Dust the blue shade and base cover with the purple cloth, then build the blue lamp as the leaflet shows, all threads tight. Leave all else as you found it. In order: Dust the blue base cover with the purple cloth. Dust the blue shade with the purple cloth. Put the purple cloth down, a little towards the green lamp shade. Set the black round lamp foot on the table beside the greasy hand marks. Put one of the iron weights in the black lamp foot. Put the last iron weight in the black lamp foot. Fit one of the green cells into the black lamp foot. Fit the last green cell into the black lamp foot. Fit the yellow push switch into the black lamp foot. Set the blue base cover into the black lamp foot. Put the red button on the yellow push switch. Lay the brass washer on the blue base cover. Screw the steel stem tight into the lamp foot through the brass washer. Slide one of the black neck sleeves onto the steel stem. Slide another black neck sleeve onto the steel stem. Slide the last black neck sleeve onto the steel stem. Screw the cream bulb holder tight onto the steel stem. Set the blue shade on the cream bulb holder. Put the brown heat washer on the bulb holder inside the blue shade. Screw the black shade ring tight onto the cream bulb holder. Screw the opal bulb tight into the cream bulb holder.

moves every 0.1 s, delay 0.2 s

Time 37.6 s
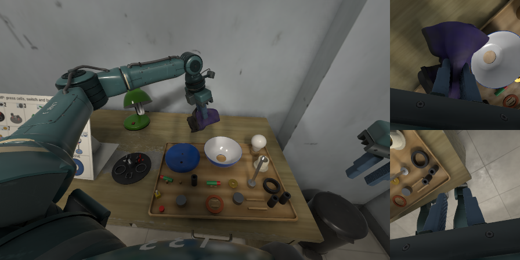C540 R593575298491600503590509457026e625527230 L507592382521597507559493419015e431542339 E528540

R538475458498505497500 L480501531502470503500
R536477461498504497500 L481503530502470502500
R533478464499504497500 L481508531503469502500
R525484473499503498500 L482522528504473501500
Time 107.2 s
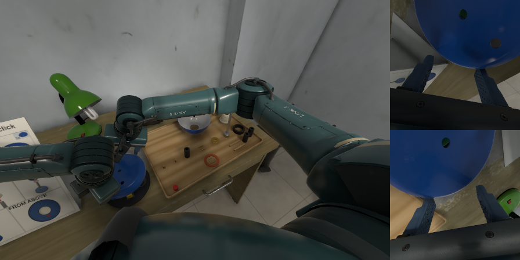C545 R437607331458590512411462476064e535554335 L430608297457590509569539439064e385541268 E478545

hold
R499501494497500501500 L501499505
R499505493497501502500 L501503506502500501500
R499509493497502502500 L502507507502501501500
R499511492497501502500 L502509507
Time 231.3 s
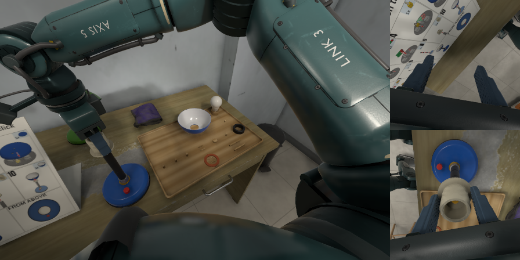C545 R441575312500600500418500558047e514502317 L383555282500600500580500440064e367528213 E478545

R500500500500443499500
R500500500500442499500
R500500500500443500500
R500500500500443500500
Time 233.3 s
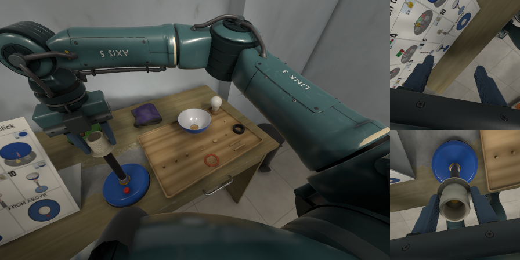C545 R441575312500600500581500558047e514524327 L383555282500600500580500440064e367528213 E478545

R500500500500446500500
R500500500501467499500
R500500500501489499460
R500500500500498500460
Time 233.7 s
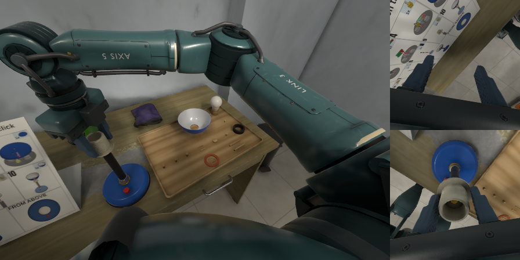C545 R441575312500600500514500599047e514527327 L383555282500600500580500440064e367528213 E478545

R500500500500500500460
R500500500500501500462
hold
hold
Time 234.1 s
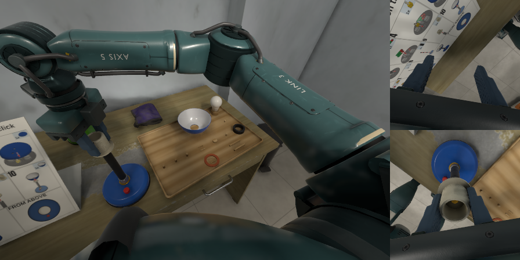C545 R441575312500600500509500600038e514527327 L383555282500600500580500440064e367528213 E478545

R500501500500510500500
R500504500500529500500
R500507500500541500500
R500509501500545501500
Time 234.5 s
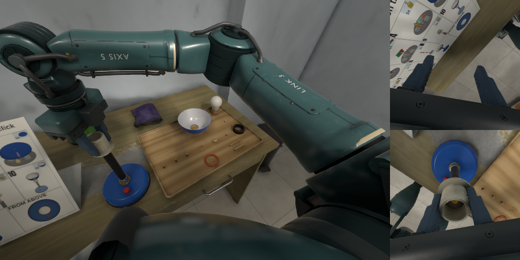C545 R441575312500600500522500598038e514527327 L383555282500600500580500440064e367528213 E478545

R500510501500545501500
R500511501500546500500
R500511501500546500500
R500511501500546500500
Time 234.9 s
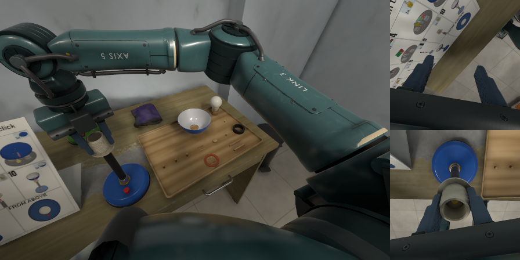C545 R441575312500600500578500562038e514526327 L383555282499600500580501440064e367529214 E478545

R500511501500546500500
R500511501500546500500
R500512501500546500500
R500511501500545501500
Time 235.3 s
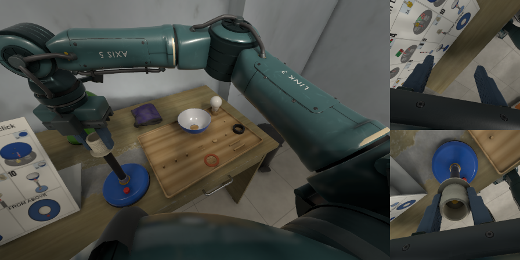C545 R441575312500600500600500497038e514524327 L383555282500600500580501440064e367529214 E478545

R501511501500546501500
R501512501500546500500
R501512501500545500500
R501511501500539500500
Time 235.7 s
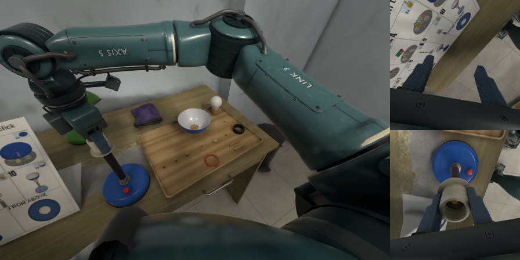C545 R441575312500600500575500434038e514522327 L383555282500600500580501440064e367529214 E478545

R501511501500532500500
R501512501500529500500
R501512501500528500500
R501512501500528500500
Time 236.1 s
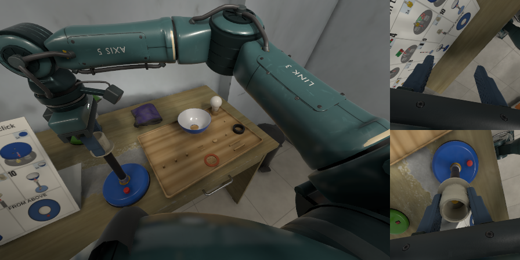C545 R441575312500600500529500404038e514521326 L383555282500600500580501440064e367529214 E478545

R501511501500529500500
R501511501500529500500
R501512500500528500500
R501512500500528500500
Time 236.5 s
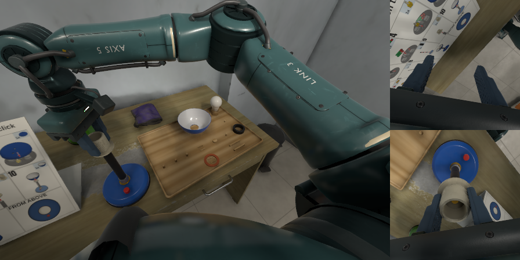C545 R441575312500600500487500401038e514519326 L383555282500600500580501440064e367528214 E478545

R501512501500529500500
R501511501500530500500
R501511500500529499500
R501510500500520499500
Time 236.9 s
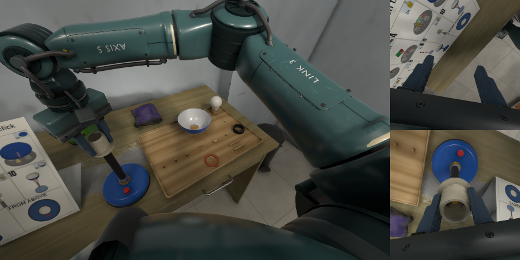C545 R441576312499600500449500414039e515518325 L383555282500600500580501440064e367528214 E478545

hold
hold
R501509501500503499500
R500510501500511499500
